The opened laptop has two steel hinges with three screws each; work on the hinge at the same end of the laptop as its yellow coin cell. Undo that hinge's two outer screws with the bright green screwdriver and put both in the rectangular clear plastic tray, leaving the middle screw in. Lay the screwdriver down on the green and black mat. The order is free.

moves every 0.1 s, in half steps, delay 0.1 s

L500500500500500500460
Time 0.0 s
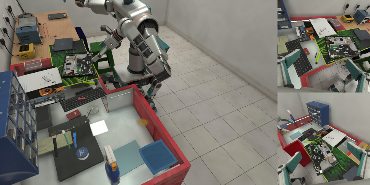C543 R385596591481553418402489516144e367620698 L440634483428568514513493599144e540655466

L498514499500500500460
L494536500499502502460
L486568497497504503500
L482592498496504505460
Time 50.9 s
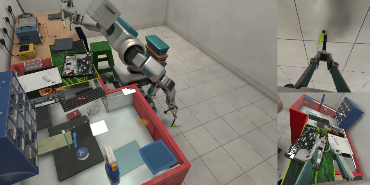C543 R367635581514554417431446453040e346660694 L609858545535593509474500597021e564720511

hold
hold
hold
L499492502
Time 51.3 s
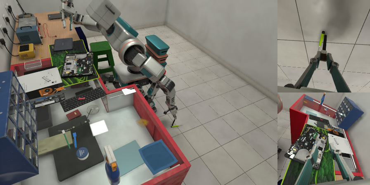C543 R367635581514554417431446453040e346660694 L608858544534593509474500597021e564720510

L501484504
L509472503502502494500
L521466501504502489500
L540474495506506477500
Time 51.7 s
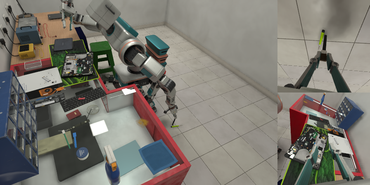C543 R367635581514554417431446453040e346660694 L609855544536593509475500597021e565719509

L558488491508508467500
L563502491509508463500
L557508491508508467500
L537514492506504477500
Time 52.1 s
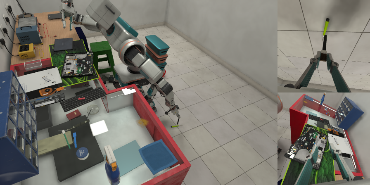C543 R367635581514554417431446453040e346660694 L618853543552585511479500598021e559722504

L518518496503502486500
L507520498
L502518501
L500516500
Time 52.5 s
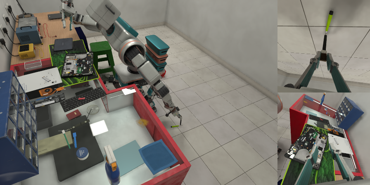C543 R367635581514554417431446453040e346660694 L621856542559580512480500598021e554729506

L500514500
L498510499
L496508501
L492504499
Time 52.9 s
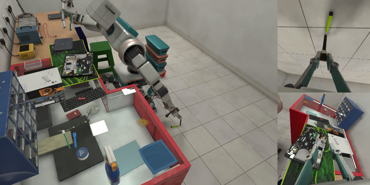C543 R367635581514554417431446453040e346660694 L621858542559580512480500598021e552732508

L490502498
L487502495
L484500496
L480500497
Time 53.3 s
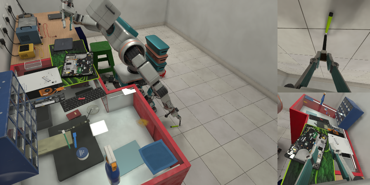C543 R367635581514554417431446453040e346660694 L619859542559580512480500598021e551732507

L478500496
L474500495
L475500493
L472500494
